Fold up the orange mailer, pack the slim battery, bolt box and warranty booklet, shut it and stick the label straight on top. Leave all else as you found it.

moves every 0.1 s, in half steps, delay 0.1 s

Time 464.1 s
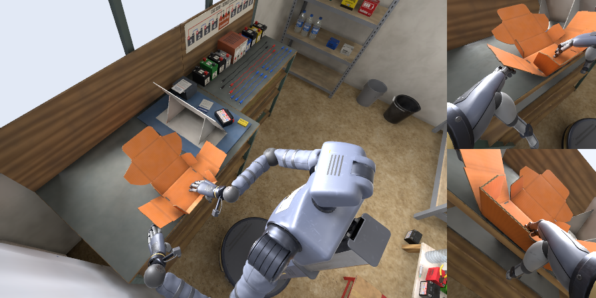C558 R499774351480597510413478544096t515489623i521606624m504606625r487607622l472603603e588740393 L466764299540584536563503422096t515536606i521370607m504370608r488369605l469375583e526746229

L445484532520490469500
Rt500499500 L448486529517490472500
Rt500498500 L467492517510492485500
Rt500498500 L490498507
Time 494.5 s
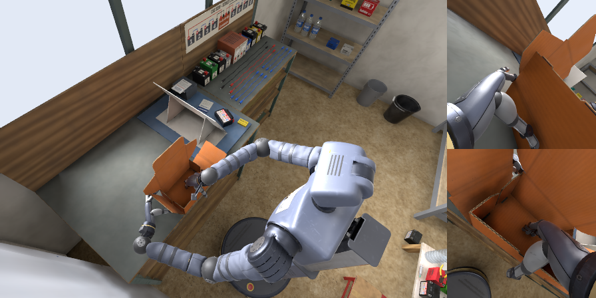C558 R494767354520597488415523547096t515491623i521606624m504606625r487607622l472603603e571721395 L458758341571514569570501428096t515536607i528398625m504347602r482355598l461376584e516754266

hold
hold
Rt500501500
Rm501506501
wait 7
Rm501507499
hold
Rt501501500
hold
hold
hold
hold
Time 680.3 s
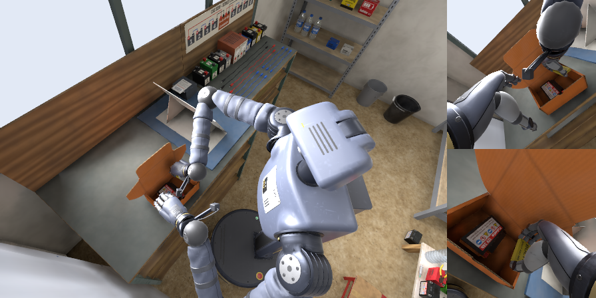C558 R474744361507599511414500551055t515508625i521577625m504578625r488577622l473574609e504669418 L475713315482597519566526429096t516512623i521394624m504394626r487393621l472395602e524709221

R490560501
R496564501e500530484
R502566501e501530483
R502562499e503534482
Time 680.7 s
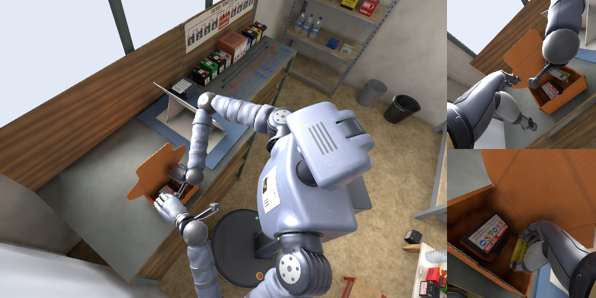C558 R473760362507599511415501553055t515508625i521577625m504578625r488577622l473574609e504676414 L475713315482597519566526429096t516512623i521394624m504394626r487393621l472395602e524709221

R502552499e502528485
R500540500
R500528500
R500518500t501515499i499492499m501494499r499499500
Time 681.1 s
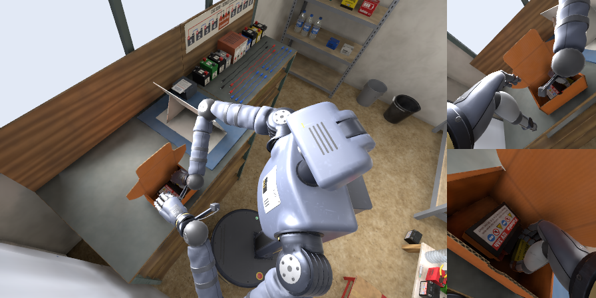C558 R473769362507599511415500553055t515508625i521577625m504578625r488577622l473574609e504681412 L475713315482597519566526429096t516512623i521394624m504394626r487393621l472395602e523709221

R502508499
hold
hold
hold
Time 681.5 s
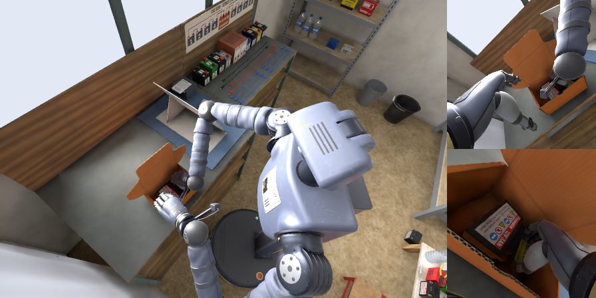C558 R473770362507599511415500553055t516508625i520578625m505578625r487577622l473574609e504682412 L476713315482597519566526429096t516512623i521394624m504394626r487393621l472395602e523709221

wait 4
Rt500512499i500494499m500496499
Rt500505500i500498500m500498500r500499500
Rt500499500i500501500m500501500r500501500l500501500
Rt500498500i500502500m500502500r500502500l500502500
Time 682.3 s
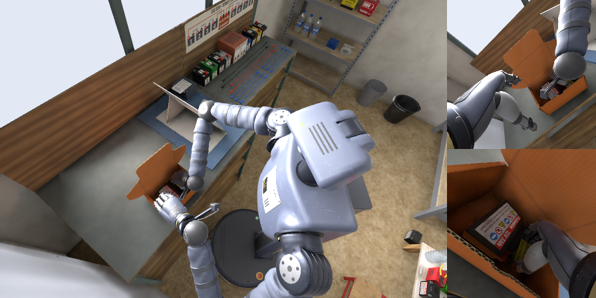C558 R473770362507599511415500553056t516507625i520578625m505578625r487577622l473574609e504682411 L475713315482597519566526429096t516512623i521394624m504394626r487393621l472395602e523709221

Rt500497500i500503500m500503500r500504500l500504500
Rt500496500i500504500m500504500r500504500l500505500
Rt500495500i500510500m500509500r500511500l500514500
Rt500499500i501511500r500509500l500511500
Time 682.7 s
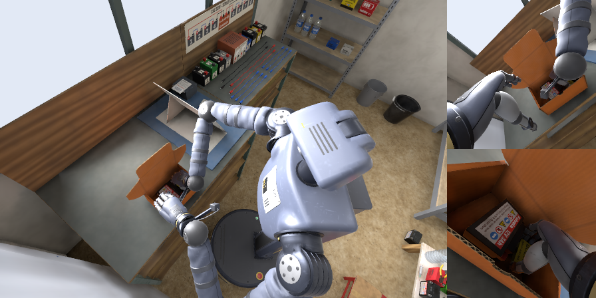C558 R473770361507599511415500553063t516504625i520581625m505582626r487582622l473579609e504682412 L475713315482597519566526429096t516512623i521394624m504394626r487393621l472395602e523709221

Rt500501500i501511500
Rt500503500i502507500m499502500l500503499
hold
Ri501501500
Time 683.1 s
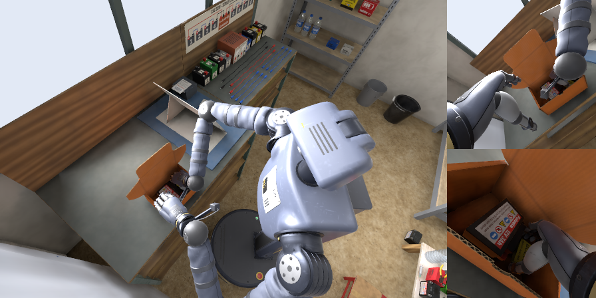C558 R473770362507599511415500553072t516504625i521594625m504589626r487590622l473590609e505682412 L475713315482597519566526429096t516512623i521394624m504394626r487393621l472395602e523709221

Ri501499500
Ri500498500
Ri500497500
Ri500497500
Ri500497500
R500500500i500497500
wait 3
Ri500498501
hold
hold
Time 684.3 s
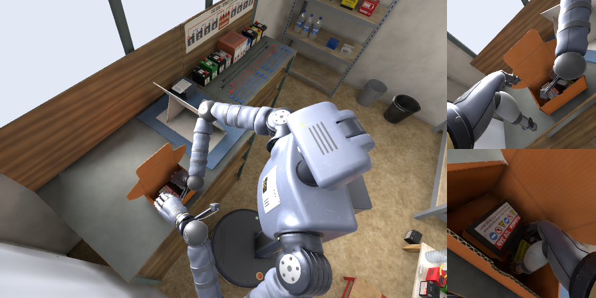C558 R473770362507599511415500553069t516505625i521589626m504589626r487590622l472591609e504682412 L475713315482597519566526429096t516512623i521394624m504394626r487393621l472395602e523709221

hold
Ri501499500
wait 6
Ri500499500
Ri500499499
hold
hold
hold
hold
hold
Ri500500501
hold
hold
hold
Ri501501500
hold
hold
hold
hold
hold
R499486496
R496466495502500501500
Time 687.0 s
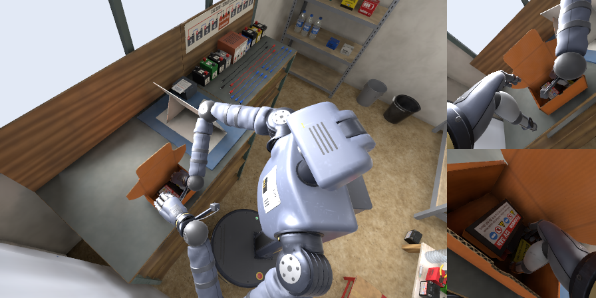C558 R473770362507599511415500553069t516505625i521589625m504589626r487590622l472591609e504681412 L475713315482597519566526429096t516512623i521394624m504394626r487393621l472395602e523709221

R496442495e491470507
R499424496e491458513
R499414498i499500500e495456518
R502412499e497456519
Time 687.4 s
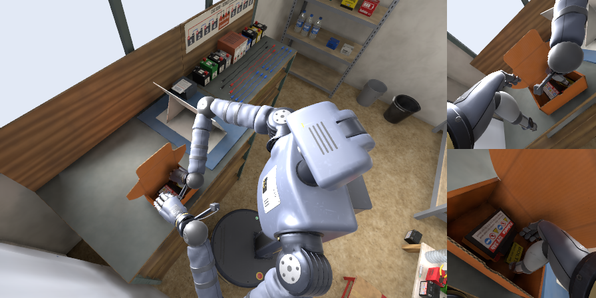C558 R472754361506599512415499553070t516505625i522589626m504589626r487590622l472591609e503673415 L475713315482597519566526430096t516512623i521394624m504394626r487393621l472395602e524709221

R512414499e499460517
R527420499e500462516
R535422499e500462515
R534420497
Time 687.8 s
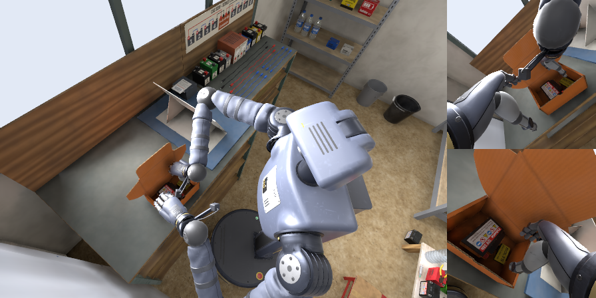C558 R476738361506599512415499553070t516505625i521589625m504589626r487590622l472591609e503664418 L475713315482597519566526429096t516512623i521394624m504394626r487393621l472395602e524709221

R532420497e499460511
R532422497e492436502
R534422497e490412493 Le501500502
R532428497e492404492
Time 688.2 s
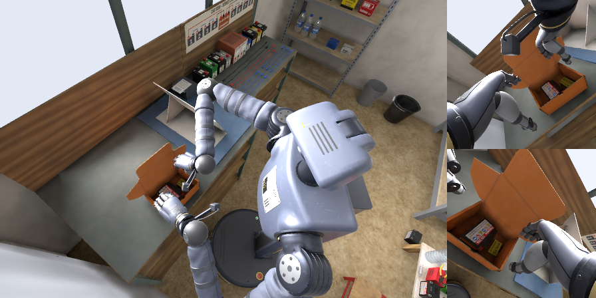C558 R484720360506599511415499553070t516505625i521589625m504589626r487590622l472591609e502651419 L475713315482597519566526429096t516512623i521394624m504394626r487393621l472395602e524709221

R518456499e498436492
R506486500
hold
R498500501
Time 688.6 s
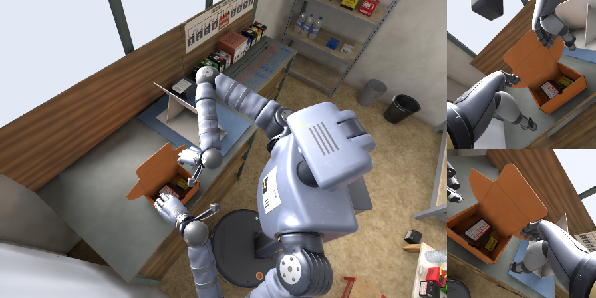C558 R488712360506599512415499553070t516505625i521589625m504589626r487590622l472591609e502643418 L476713315482597519566526430096t516512623i521394624m504394626r487393621l472395602e524709221

hold
hold
R501500498
hold
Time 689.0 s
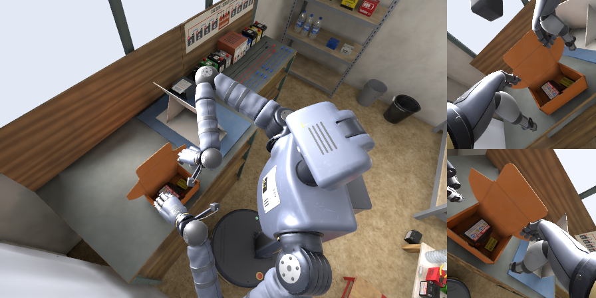C558 R487712360506599512415499553070t516505625i521589625m504589626r487590622l472591609e501643418 L476713315482597519566526429096t516512623i521394624m504394626r487393621l472395602e524709221

hold
R500502500
hold
hold
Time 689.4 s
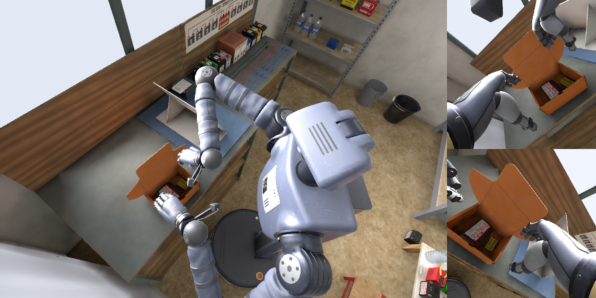C558 R487712360506599512415499553070t516505625i521589625m504589626r487590622l472591609e501643418 L475713315482597519566526429096t516512623i521394624m504394626r487393621l472395602e524709221

hold
hold
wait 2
Le513516515
Le527540538
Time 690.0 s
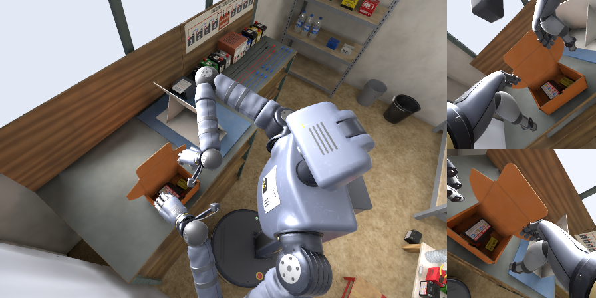C558 R487712359506599512415499553070t516505625i521589625m504589626r487590622l472591609e501643418 L475713315482597519566526429096t516512623i521394624m504394626r487393621l472395602e525710222

Le536552554
Le538552562
Le539546566
Le538540568
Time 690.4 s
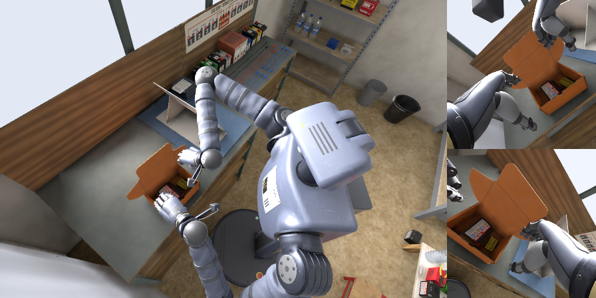C558 R487712360506599512415499553070t516505625i521589625m504589626r487590622l472591609e501643418 L475713315483597519566526429096t516512623i521394624m504394626r487393621l472395602e533721235

Le526526549
hold
hold
hold
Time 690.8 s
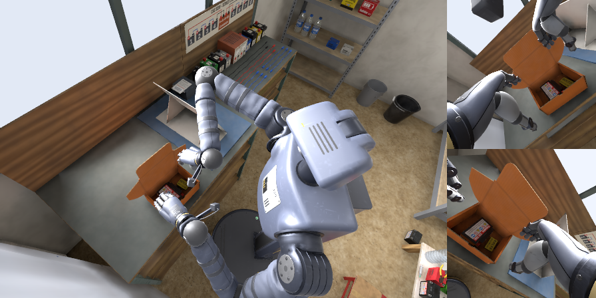C558 R487712360506599512415499553070t516505625i521589625m504589626r487590622l472591609e501643418 L475713315483597519566526429096t516512623i521394624m504394626r487393621l472395602e536725241

hold
hold
hold
hold
B500500496
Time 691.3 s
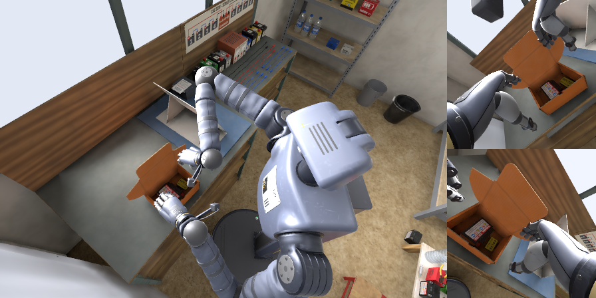C558 R487712360506599512415499553070t516505625i521589625m504589626r487590622l472591609e501643418 L475713315482597519566526429096t516512623i521394624m504394626r487393621l472395602e536725241

B500500484
B500500466
R501500504 L501500504 B500500450
B500500441
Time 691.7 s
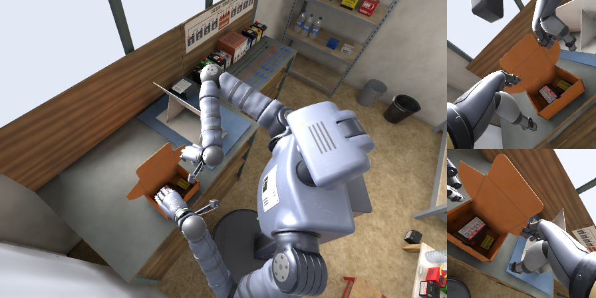C558 R493712370508599511422499562070t516505625i521589625m504589626r487590622l472591609e511643425 L476713328485597521558526422096t516512623i521394624m504394626r487393621l472395602e530725246

R504500505498502501500 L502498506 B500500439
B500500444
B500500455
R499498496 B500500471
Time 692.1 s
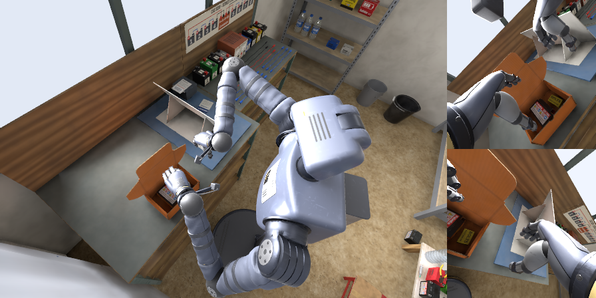C558 R502712384509599509432500574070t516505625i521589625m504589626r487590622l472591609e531643436 L479713344488597523546526415096t516512623i521394624m504394626r487393621l472395602e518725257

B500500488
R497500497 L499500496
R497500497
hold
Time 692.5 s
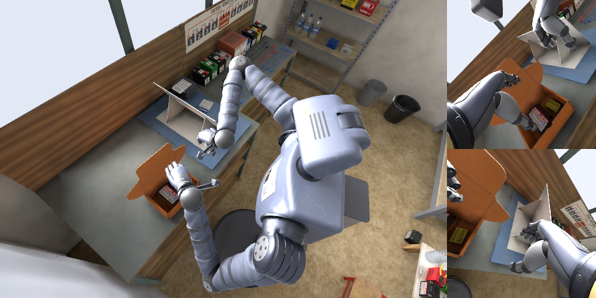C558 R504712385509599509434500575070t516505625i521589625m504589626r487590622l472591609e533643437 L480713346488597523544526414096t516512623i521394624m504394626r487393621l472395602e517725258

L500500500
hold
hold
hold
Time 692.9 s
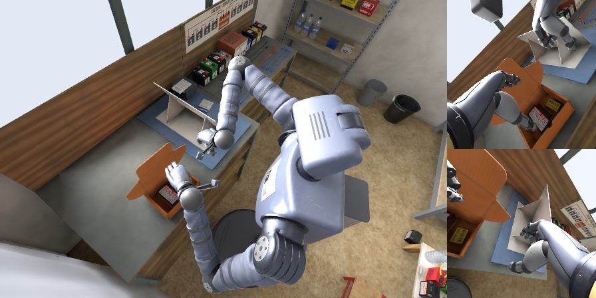C558 R504712385509599509434500575070t516505625i521589625m504589626r487590622l472591609e533643437 L480713346488597523544526414096t516512623i521394624m504394626r487393621l472395602e517725258

hold
hold
hold
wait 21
R499466519498496501500t499496500i500504500m500504500r500504500l500503499e527454513
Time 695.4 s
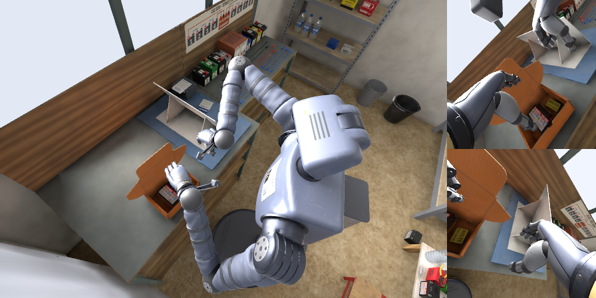C558 R503712385509599509434499575070t516505625i521589625m504589626r487590622l472591609e533643437 L480713346488597523544526414096t516512623i521394624m504394626r487393621l472395602e517725258

R498436544498492501500t499491500i500509500m500509500r500509500l500507497e565430538
R500446573499490502500l500507497e597460556
R499474594497490503500e620494566
R497484607496490501500e629518559
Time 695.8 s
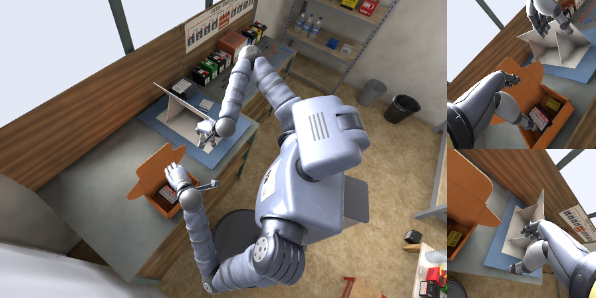C558 R503703396508599508429500571086t515496625i521598626m504597626r487598622l473597606e553634448 L480713346488597523544526414096t516512623i521394624m504394626r487393621l472395602e517725258

R495486609498492501500
R494486605499492502500
R496486603499490502500
R496490603499490502500
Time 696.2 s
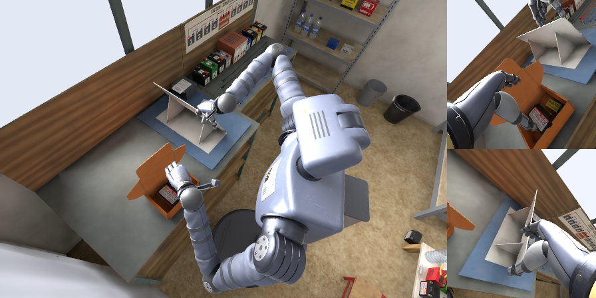C558 R502700420506600506425501566087t514496625i521598626m504598626r487599622l472599605e579640456 L480713346488597523544526414096t516512623i521394624m504394626r487393621l472395602e517725258

R496500605499490502500
R496518605498490501500
R495534601498490501500
R496550590499490502500
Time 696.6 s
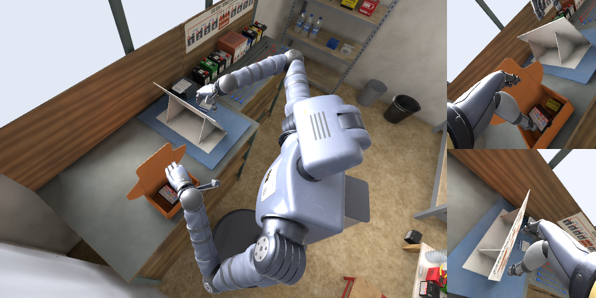C558 R501701443505600504420502560088t515496625i521598626m504598626r487599622l472599605e594646457 L480713346488597523544526414096t516512623i521394624m504394626r487393621l472395602e517725258

R497562584499492502500
R497570578499492502500
R496574576499490502500
R498576573499490502500
